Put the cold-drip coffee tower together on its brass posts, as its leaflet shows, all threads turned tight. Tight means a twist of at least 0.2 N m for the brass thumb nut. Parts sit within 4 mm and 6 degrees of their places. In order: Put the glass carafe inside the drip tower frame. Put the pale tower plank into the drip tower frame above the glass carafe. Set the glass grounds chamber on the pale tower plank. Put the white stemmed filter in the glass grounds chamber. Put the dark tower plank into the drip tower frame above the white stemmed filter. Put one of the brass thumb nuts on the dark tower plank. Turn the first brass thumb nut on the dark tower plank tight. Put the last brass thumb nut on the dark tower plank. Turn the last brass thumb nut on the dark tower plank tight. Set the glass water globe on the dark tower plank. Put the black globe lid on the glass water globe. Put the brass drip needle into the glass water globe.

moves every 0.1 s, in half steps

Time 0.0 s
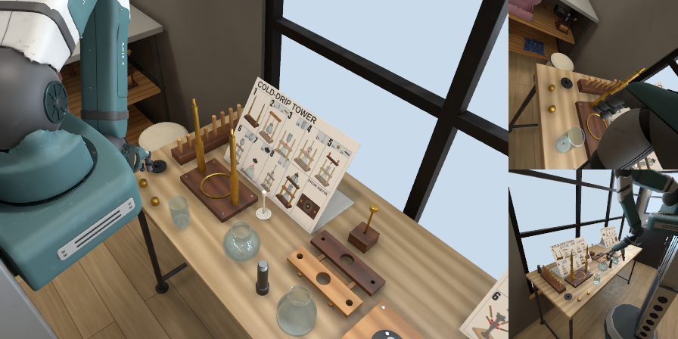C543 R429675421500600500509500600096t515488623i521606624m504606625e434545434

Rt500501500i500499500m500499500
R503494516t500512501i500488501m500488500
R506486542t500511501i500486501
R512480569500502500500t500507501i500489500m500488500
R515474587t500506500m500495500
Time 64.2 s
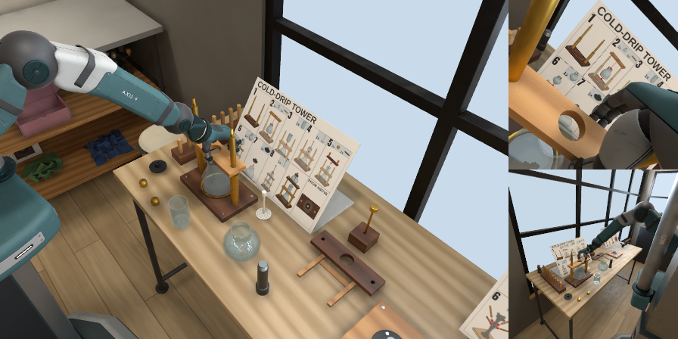C543 R472702476503600505580495559052t514513624i521579625m504581625e399591414

hold
hold
hold
R498504502
R498508502t505541488
R498512502
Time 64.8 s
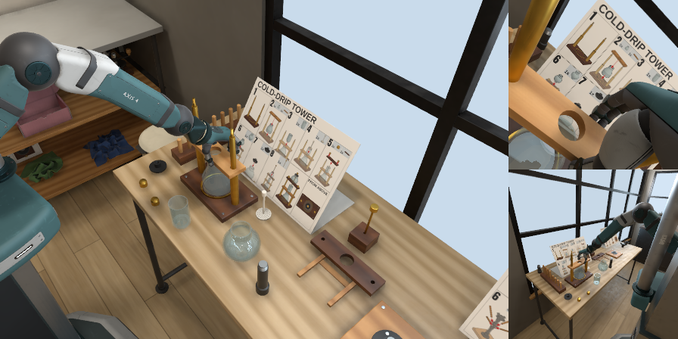C543 R472704476503600505580495559052t514513624i521579625m504581625e400592415

R498512502
R496512501
R496510501
R498508500
R498508502
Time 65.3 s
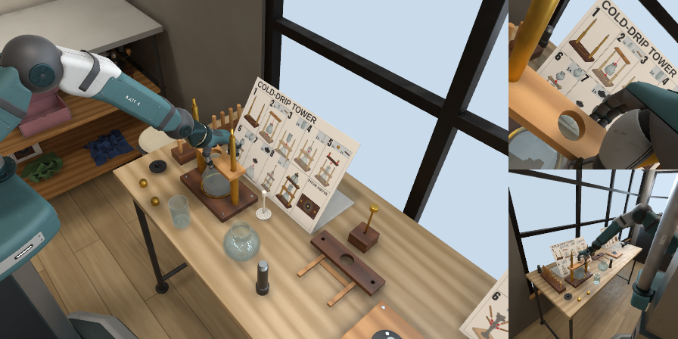C543 R472706476503600505580495559052t514513624i521579625m504580625e400593415

R496506503
Rt506541488m500485496
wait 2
R498500502t503522497i500486498m500492499
R498498502t500499500i500499500m501500500
Rt500498500i500502500m500502500
Rt500497500i500504500m500504500
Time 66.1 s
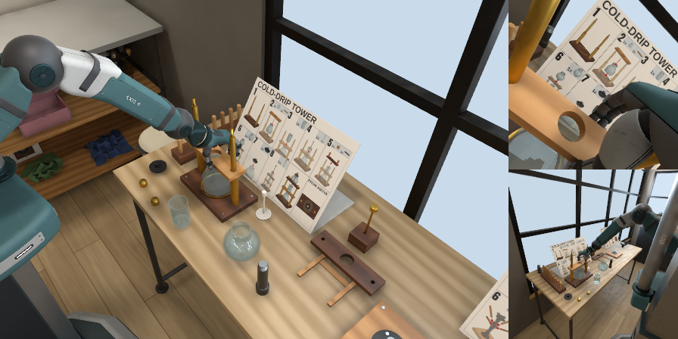C543 R472706477503600505580495559056t514510624i521580625m504582625e400593416

Rt501490499i500510500m500510500
R500498498t501489499i500512500m500511500
Rt501494500i500506500m500505500
R500496498
R500482500t501502501
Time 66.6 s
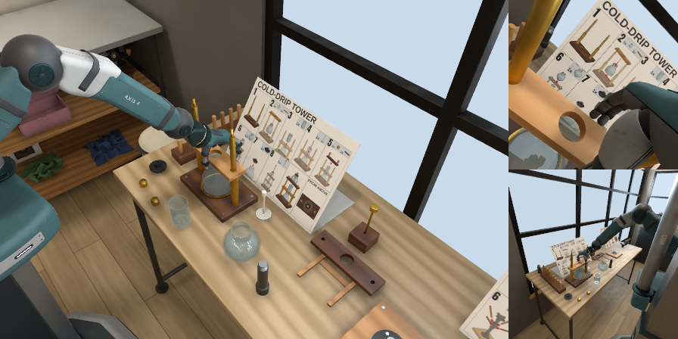C543 R472706477503600505580495559075t515501624i521591625m504591625e400593415

R500462500
R500440500
R500422498t500501500
R498406498
R493398493
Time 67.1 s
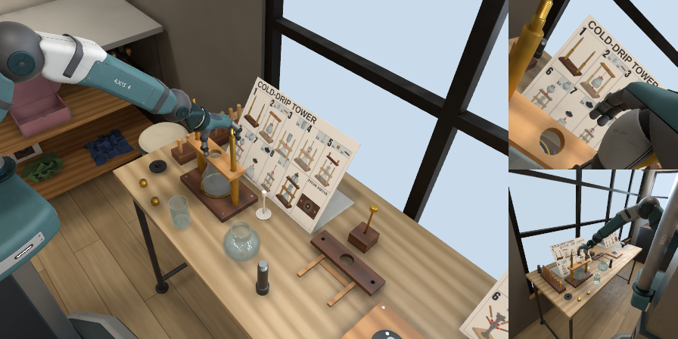C543 R472690476503600505580495559072t515503625i521590625m504591625e395584411

R478400482
R459414467
R439442449
R424470438
R419500433
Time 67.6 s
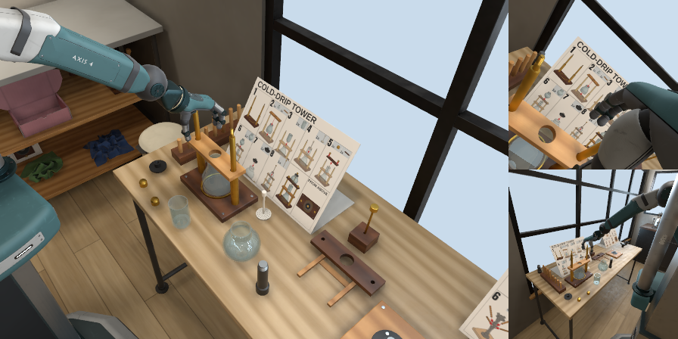C543 R461672467504600505580494559072t515503625i521590625m504591625e381569401

R421526432
R435556440496500503500
R451580449
R468596462495502505500
R480602471
